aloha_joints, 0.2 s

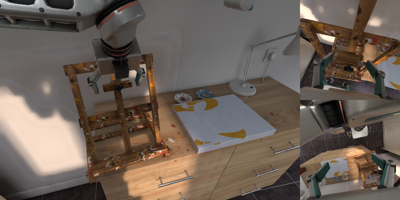R joints 151 41 -87 104 -95 154 -166, 263 -220 580, 0 0 -100, 0 100 0, 144. L joints 120 3 -102 92 -120 96 -116, 570 -38 332, 51 4 -86, 8 -100 0, 120. Torso joints 342. Camera 124 -23 603, 77 -21 -60, -26 -96 0
[2.102, 0.058, -1.778, 1.607, -2.096, 1.683, -2.028, 0.83, 2.632, 0.718, -1.512, 1.818, -1.661, 2.686, -2.897, 1.00, 0.342]

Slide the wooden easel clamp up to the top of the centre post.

[2.102, 0.057, -1.778, 1.607, -2.096, 1.684, -2.029, 0.60, 2.632, 0.718, -1.512, 1.818, -1.661, 2.686, -2.897, 1.00, 0.342]
